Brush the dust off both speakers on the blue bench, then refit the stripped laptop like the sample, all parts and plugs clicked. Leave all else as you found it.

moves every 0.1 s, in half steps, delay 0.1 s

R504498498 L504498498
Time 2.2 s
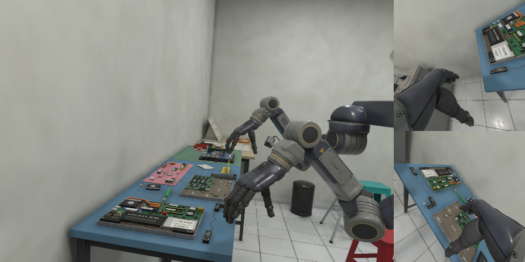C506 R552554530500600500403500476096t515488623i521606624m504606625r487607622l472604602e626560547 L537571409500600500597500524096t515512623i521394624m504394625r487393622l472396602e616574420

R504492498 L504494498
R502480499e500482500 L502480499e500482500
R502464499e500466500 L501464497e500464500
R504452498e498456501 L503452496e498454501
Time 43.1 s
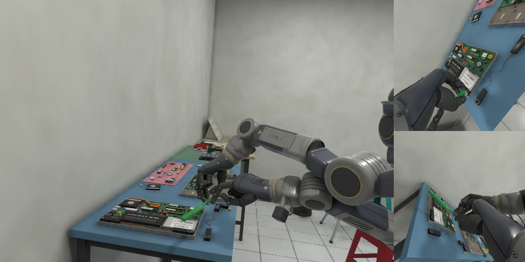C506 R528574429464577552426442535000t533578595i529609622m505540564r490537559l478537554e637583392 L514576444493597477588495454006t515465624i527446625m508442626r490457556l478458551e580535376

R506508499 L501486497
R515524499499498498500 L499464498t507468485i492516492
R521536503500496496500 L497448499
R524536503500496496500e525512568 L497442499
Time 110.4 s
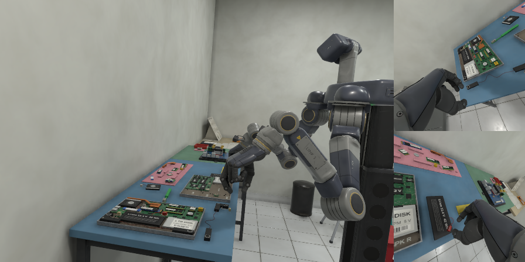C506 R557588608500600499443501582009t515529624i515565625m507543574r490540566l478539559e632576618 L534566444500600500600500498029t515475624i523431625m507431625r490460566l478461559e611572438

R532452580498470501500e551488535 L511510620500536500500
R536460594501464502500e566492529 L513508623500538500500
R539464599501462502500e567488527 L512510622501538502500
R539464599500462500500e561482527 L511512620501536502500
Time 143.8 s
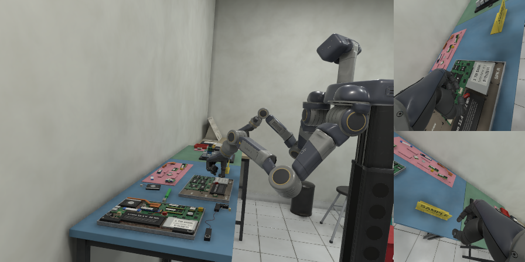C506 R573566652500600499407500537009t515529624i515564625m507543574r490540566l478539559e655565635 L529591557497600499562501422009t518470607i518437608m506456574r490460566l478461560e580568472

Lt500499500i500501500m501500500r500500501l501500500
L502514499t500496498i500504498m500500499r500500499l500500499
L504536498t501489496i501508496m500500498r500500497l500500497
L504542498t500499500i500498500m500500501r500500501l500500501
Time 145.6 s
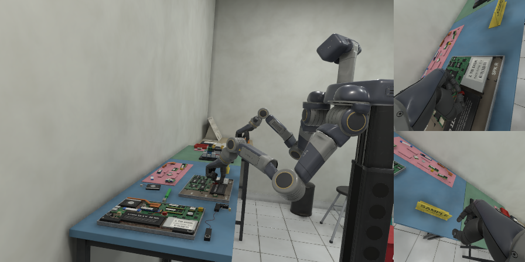C506 R572567652500600499407500537009t515529624i515564625m507543574r490540566l478539559e655565635 L529599557497600499562501422000t517464607i519445609m506457574r490460566l478461560e583570472

L499496498502492499500m500500497r500500497l501500497
L492492502502478499500t501497498i501504498m500500497r500500497
L487492505502460499500m500500497r500500497l500500497
L480496505501444497500m500500497r500500497l500500498
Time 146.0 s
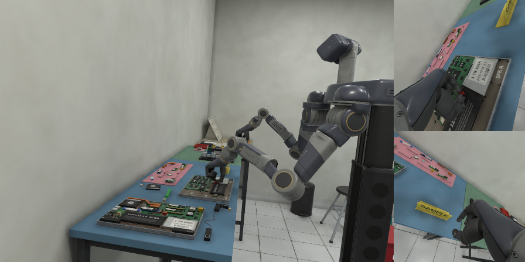C506 R572566652500600499407500537009t515529624i515564625m507543574r490540566l478539559e655565635 L527598558498600499575501434000t518465606i519446608m507456571r490460563l479461556e583570475

L477498507501436497500i500503499m500500497l500499498
L475498508502436499500t500496499m500500497r500499498l500499498e483484542
L482500505502450499500
L489502501502468499500
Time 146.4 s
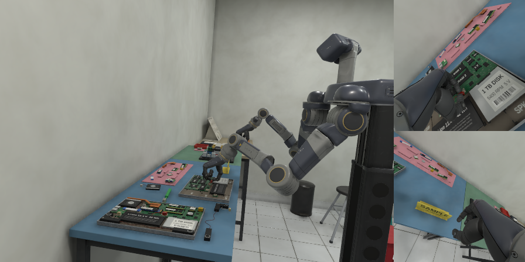C506 R572567652500600499407500537009t515529624i515564625m507543574r490540566l478539559e655565635 L522598560500600500595500469000t518465606i519446608m507456568r490459560l479460554e581569482

L496504500502484499500
hold
hold
L501498497
L496500497498494501500
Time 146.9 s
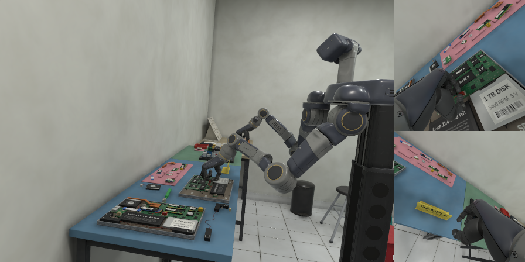C506 R572566652500600499407500537009t515529624i515564625m507543574r490540566l478539559e655565635 L521599560500600500598500479000t518465607i519446608m507456567r490459560l479460554e580568485

L495504498498490501500
L497506499500494500500
L499508498
L499506498
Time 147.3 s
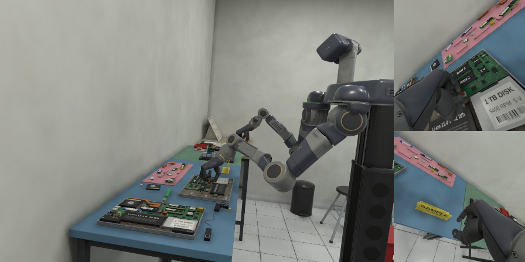C506 R572567652500600499407500537009t515529624i515564625m507543574r490540566l478539559e655565635 L520600560500600500599500483000t517465607i519447608m507456567r490459560l479460554e580567486

hold
L499506498
hold
hold
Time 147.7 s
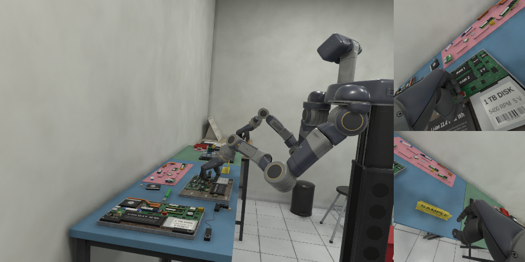C506 R573566652500600499407500537009t515529624i515564625m507543574r490540566l478539559e655565635 L520600560500600500599500484000t517466607i519448607m507457567r490459560l479460554e580567486

hold
L501508497
hold
hold
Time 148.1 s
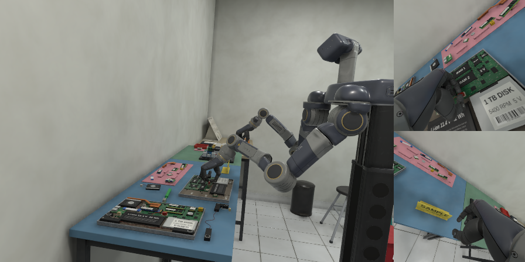C506 R573566652500600499407500537009t515529624i515564625m507543574r490540566l478539559e655565635 L520600560500600500599500484000t517466607i519448607m507457567r490459560l479460554e580567486

Li500502500m500499499r499499499
Lt501497498i500499500m500500501r500500501l500500501
Lt500499499i499495501m500500502r500501503l501501503
Lt500501500i499492501m500503505r500503504l501502503
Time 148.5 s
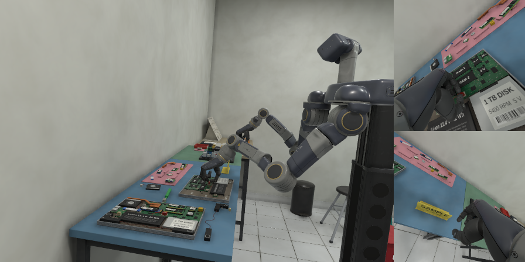C506 R573566652500600499407500537009t515529624i515564625m507543574r490540566l478539559e655565635 L520600560500600500599500484000t517465606i519448606m507456567r490459560l478460554e580567486

Li499491502m500500507r500502503l501502503
Lr500500502l500500502
L498500496i500498500l500500502
L500486496t501501501r500499501
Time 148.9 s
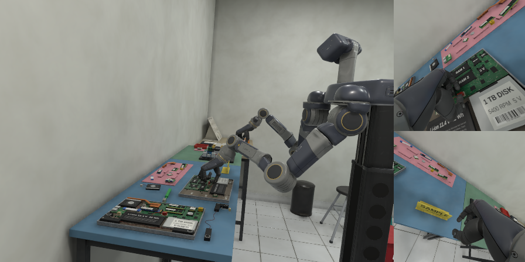C506 R573567652500600499407500537009t515529624i515564625m507543574r490540566l478539559e655565635 L520601560500600500599500483003t517466606i518439608m507457574r490461564l479462558e580567486

L501470497r500500502l500500501
L502460499r500500502
L504462498
L503476496
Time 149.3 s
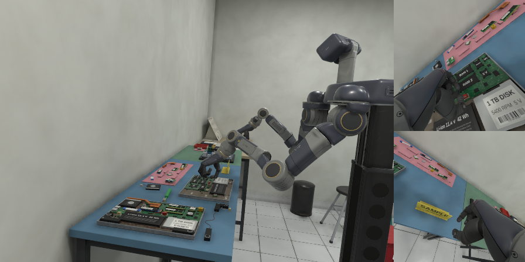C506 R572567652500600499407500537009t515529624i515564625m507543574r490540566l478539559e655565635 L520595560500600500599500484005t518467607i518439608m507456574r490460566l479461559e579566487

L501490497t500499500
hold
hold
hold
R493504459500488500500 L506490459500498500500
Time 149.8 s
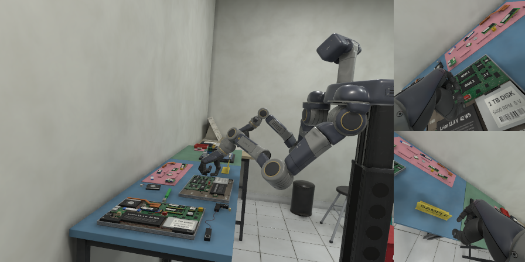C506 R572567652500600499407500537009t515529624i515564625m507543574r490540566l478539559e655565635 L520593560500600500599500483004t518466607i518439608m507456574r490460566l479461559e578565487

R483510417500474500500t501504499i501495499m500500499r500500499l501500500 L509480417500496500500
R475512389500466500500t500502500i500498500m500501501r500500501l501500501 L511476389503494501500e528528432
R474514378501462502500t500504499i500497499m500501500r500500499l501500500 L511476380500494500500
R473516375501460502500t500504499i500496499m500500497r500500497l500500498e476512488 L512476377499494498500
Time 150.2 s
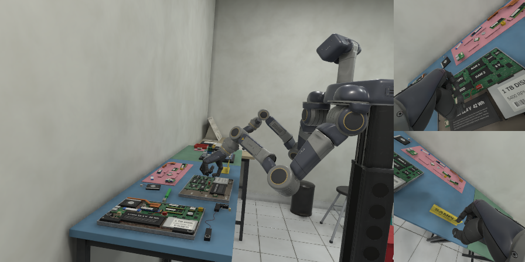C506 R568569634500600499402500518006t515532624i516562625m507543574r490540566l479539559e652569631 L522589542500600501599501487004t518466607i518439608m507456574r490460566l479461559e585571474

R472518378500460500500t500499500i500501500m499500500r499500500l500499500e470506495 L512474377500494500500
R473518379500462500500r500500501e463504494 L514472377500496500500
R474516377500462500500t500497501m500500502e458504492 L514474377499496498500
R474516377498460501500e450500494 L512474377499494498500
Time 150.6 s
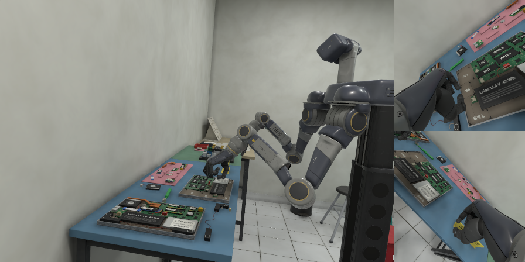C506 R563573610500600500400500492005t515532624i516561625m506544573r490540565l479539559e647570630 L525584518500600501600501490004t518466607i518439608m507456574r490460566l479461559e593576465

R474518377498460501500e445498494 L512474377497494499500
R473516379500462500500e436494494 L512474377498496501500
R473516379500462500500e430488490 L512474377500494500500
R473518379498462501500e428486487 L513474379499494498500
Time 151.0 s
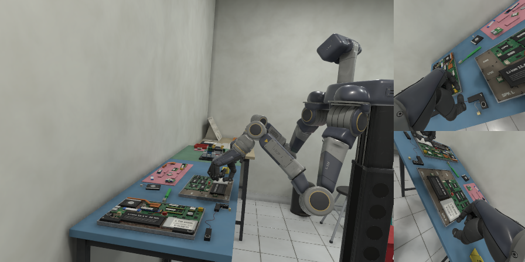C506 R557577583500600500407501462007t515531624i516562625m506544574r490540566l479539559e634570628 L528578491500600500600500494004t518466607i518439608m507456574r490460566l479461559e603578457

R473518379498462501500 L513474379499494498500
R473516379498460501500 L512472377500494500500
R472516378499460503500 L513474379
R473516379499462503500e418474458 L514476385498496501500
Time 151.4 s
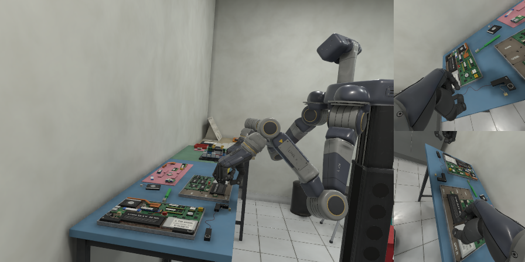C506 R552581556501600500423501436007t515531624i516562625m506544574r490540566l479539559e617566623 L530572464500600501600500499004t518466607i518439608m507456574r490460566l479461559e607578451

R473516379498462501500e419468451 L513478397500494500500
R471516380498462501500e423468440 L508482431
R471516380498462501500e428468429 L503490467
R472516382498462501500e434466419 L504496489
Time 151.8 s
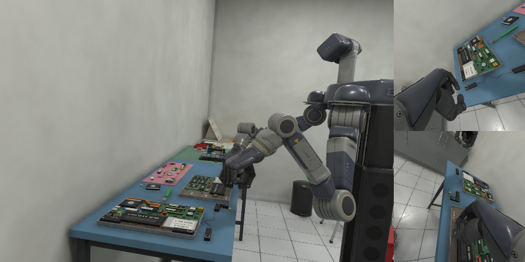C506 R546585528501600501445501416007t515531624i516562625m506544574r490540566l479539559e599559612 L533568443500600501600500502004t518466607i518439608m507456574r490460566l479461559e609575444

R470516383496462502500e441464409
R473518388496462502500
R476518400498466501500
R484514432498478501500
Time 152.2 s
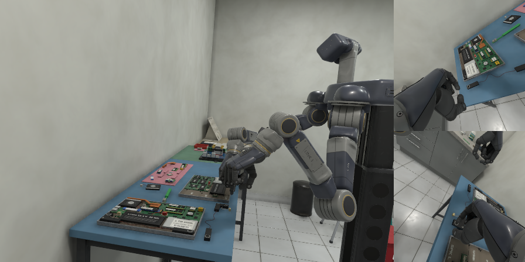C506 R540589502501600501472501404007t515531624i516562625m506544574r490540566l479539559e586551591 L533568441500600501600500502004t518466607i518439608m507456574r490460566l479461559e609574443

R491510469496490502500
R495504494
R499502503
R501500502
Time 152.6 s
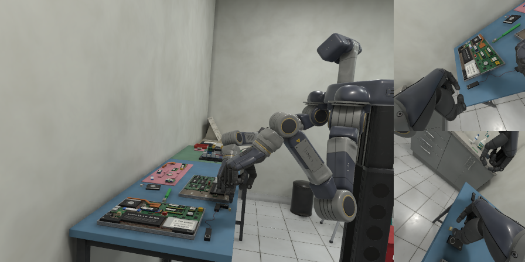C506 R537592492501600500483500401007t515531624i516562625m506544574r490540566l479539559e584548581 L533568441500600501600500502004t518466607i518439608m507456574r490460566l479461559e609574443

R503500501501500502500
R503498501
R501498502500500500500
hold
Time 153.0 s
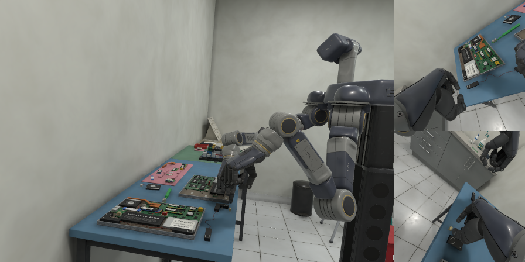C506 R538592492500600500483500401007t515531624i516562625m506544574r490540566l479539559e584548581 L533568441500600501600500502004t518466607i518439608m507456574r490460566l479461559e609574443

hold
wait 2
R504498503 L502498504
R503498505 L503500505
hold
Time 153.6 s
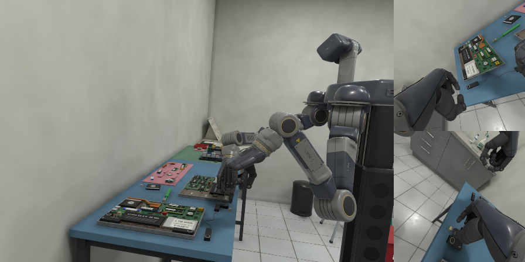C506 R537592492500600500483500401007t515531624i516562625m506544574r490540566l479539559e584548581 L533568441500600501600500502004t518466607i518439608m507456574r490460566l479461559e609574444

L502498504
R504498503
hold
R503500501500506500500 L503498501
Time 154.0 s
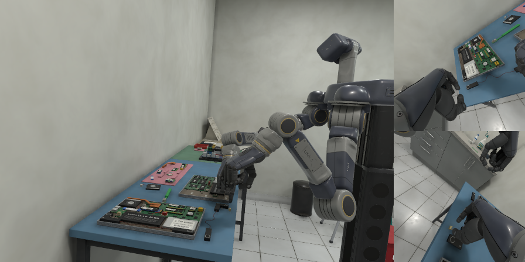C506 R537592492500600500483500401007t515531624i516562625m506544574r490540566l479539559e584549581 L533568442500600501600500502004t518466607i518439608m507456574r490460566l479461559e609574444

R501500502500522500500
R500498504500530500500
R502496504500522500500
R503498501500510500500
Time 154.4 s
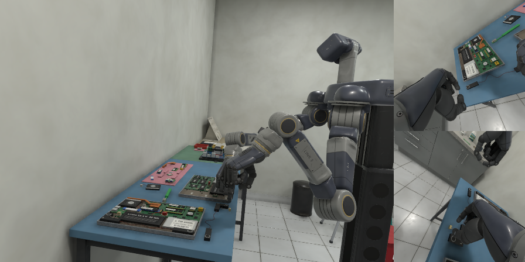C506 R537592493500600500468500405007t515531624i516562625m506544574r490540566l479539559e584550583 L533568442500600501600500502004t518466607i518439608m507456574r490460566l479461559e609574444

hold
hold
hold
R503518501501504502500
R503536501499506503500e506512499
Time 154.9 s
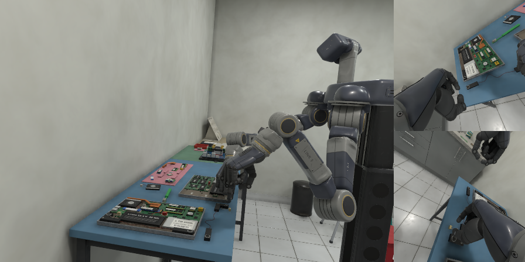C506 R537592492501600500466500406007t515531624i516562625m506544574r490540566l479539559e584550583 L533568442500600501600500502004t518466607i518439608m507456574r490460566l479461559e609574444

R503538501e506510499
R501530502500502500500
R503520501
R503508501
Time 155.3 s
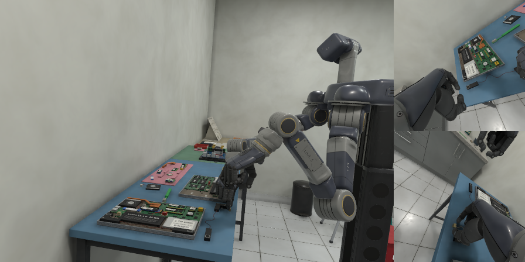C506 R537601492500600500463500407007t515531624i516562625m506544574r490540566l479539559e586553583 L533568442500600501600500502004t518466607i518439608m507456574r490460566l479461559e609574444

hold
R503498501
hold
hold
R503500501
R503502501
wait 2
Rt500505500i500497500
hold
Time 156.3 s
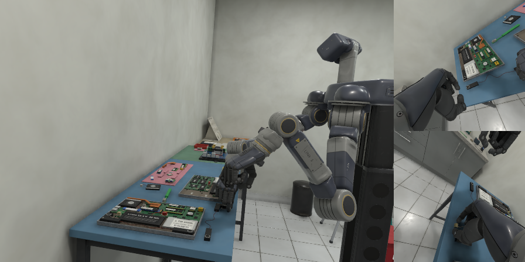C506 R537601492500600500463500407007t515531624i516562625m506544574r490540566l479539559e586553583 L533568442500600501600500502004t518466607i518439608m507456574r490460566l479461559e609574444

hold
Rt500507500i500497501
Ri500497501
Rt500507499i500496500
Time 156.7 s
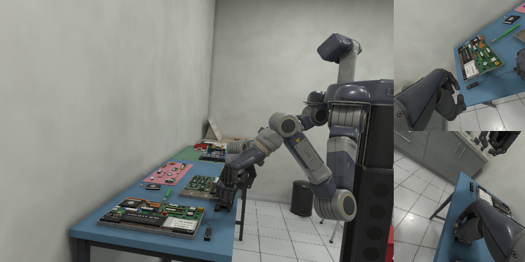C506 R537601492500600500463500407003t515533625i516559626m506544574r490540566l479539559e586553583 L533568442500600501600500502004t518466607i518439608m507456574r490460566l479461559e609574444

Rt500509499i501493500
Rt501506498i501495498
Rt501509497i501492497m500500497r500500497l500501498
Ri501493497l501500497
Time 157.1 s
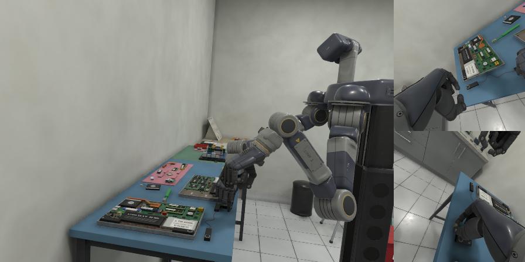C506 R537601492500600500463500407000t515535625i516557626m506544573r490540565l479539559e586553583 L533568442500600501600500502004t518466607i518439608m507456574r490460566l479461559e609574444

R504496503m500500497r500500497l501500497
R503484501500502500500m500500497r500500497l501500498
R498478501498516501500
R492484502498538501500m500500497r500501498l500501498
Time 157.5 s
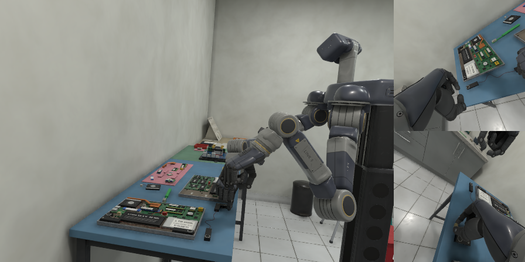C506 R537599492500600500461500408000t515536625i516557626m507544570r490540562l479539556e586552583 L533568442500600501600500502004t518466607i518439608m507456574r490460566l479461559e609574444

R489492501500556500500
R486496498501566502500
R486498498501570502500m500500498r499501498l500501499
R486498498500570500500e497494463
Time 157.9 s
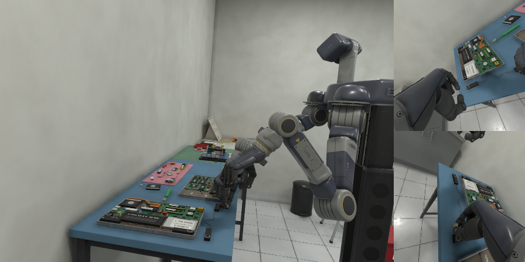C506 R534598492499600500426500433000t515536625i516557626m507544568r490541560l479540554e587553581 L533568442500600501600500502004t518466607i518439608m507456574r490460566l479461559e609574444

R484498499500570500500e495488455
R484498499500570500500e499488445
R486498498499570503500e499484436
R487498500501570502500e502476429
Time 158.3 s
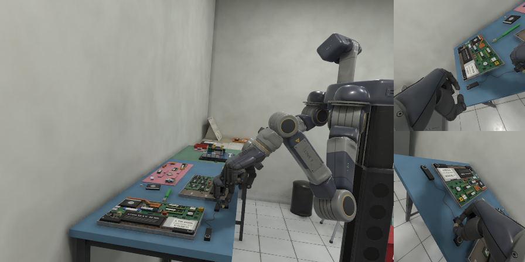C506 R530598491500600500402500480000t515536625i516557626m507544566r490541559l478541554e586552572 L533568442500600501600500502004t518466607i518439608m507456574r490460566l479461559e609574444

R485498501500570500500e505470421
R484500499500570500500e511462411
R488498499501562502500e517460418
R493496499499544503500
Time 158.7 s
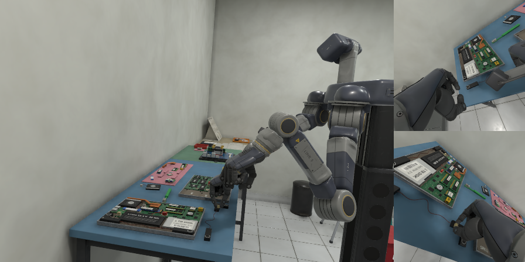C506 R526598491500600501405500532000t515536625i516557626m507544566r490541559l478541554e588546555 L533568442500600501600500502004t518466607i518439608m507456574r490460566l479461559e609575444

R496498502498526501500
R499498503500512500500
R502498504500504500500
hold
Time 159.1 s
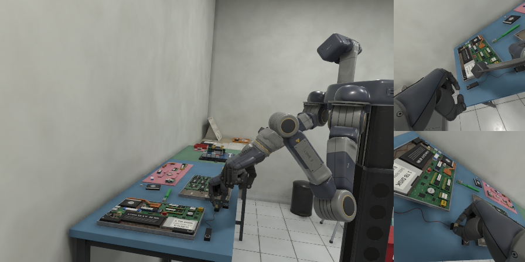C506 R525598491500600500412499548000t515536625i516557626m507544566r490541559l478541554e590540545 L533568442500600501600500502004t518466607i518439608m507456574r490460566l479461559e609574444

hold
hold
R504502503
R504506503
R502504504
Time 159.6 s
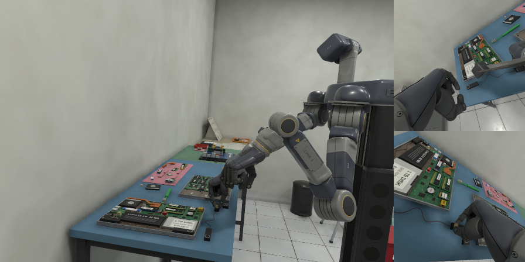C506 R525599491500600500412500548000t515536625i516557626m507544566r490541559l478541554e591541545 L533568442500600501600500502004t518466607i518439608m507456574r490460566l479461559e609574444

R502502504
hold
hold
Rt500506498i501495498
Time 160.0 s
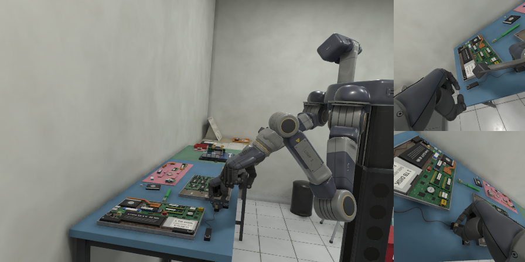C506 R525599491500600500412500548000t515536625i516557626m507544566r490541559l478541554e591541545 L533568442500600501600500502004t518466607i518439608m507456574r490460566l479461559e609574444

Rt500502500i500498500
Rt500499500i500501500
Rt500498500i500502500
Rt500497500i499504500
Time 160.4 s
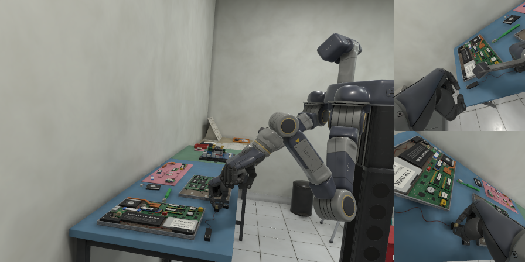C506 R525599491500600500412500548001t515535625i516558626m507544566r490541559l478541554e591541545 L533568442500600501600500502004t518466607i518439608m507456574r490460566l479461559e609574444

Rt500496500i499505500
hold
hold
Rm500500502r500500502l500500502
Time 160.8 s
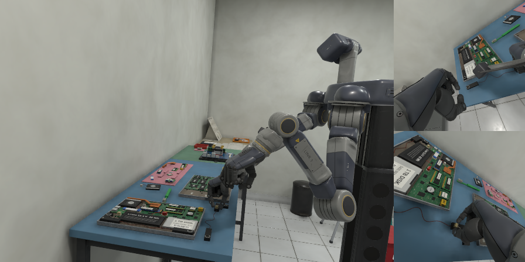C506 R525599491500600500412500548008t515530625i515562626m507544566r490541559l478541554e591541545 L533568442500600501600500502004t518466607i518439608m507456574r490460566l479461559e609574444

Rt500501500i500499500m500498504r500501503l500499504
R503494501t500501499m500498504r500500504
R504480503m500499504l501499503
R504466503r500500502l501499502
R502462504r500500502
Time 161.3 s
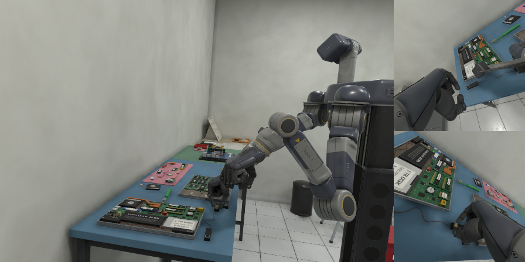C506 R525597491500600500412500548005t515532624i515562626m507542570r490541563l478540558e590541546 L533568442500600501600500502004t518466607i518439608m507456574r490460566l479461559e609574444

R502466504m500501502l500500501
R503478501r500499501l500500501
R503490501r500499501
Rm499501501
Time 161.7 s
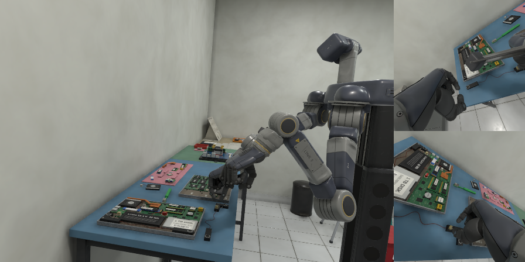C506 R525591491500600500412500548006t515532624i515562626m507543573r490541565l478539559e589539547 L533568442500600501600500502004t518466607i518439608m507456574r490460566l479461559e609574444

hold
R504498503
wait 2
R514492538 L483528502498504501500t499505500i499496500
R526486574500498500500 L461558502498510501500t499508501i499494500
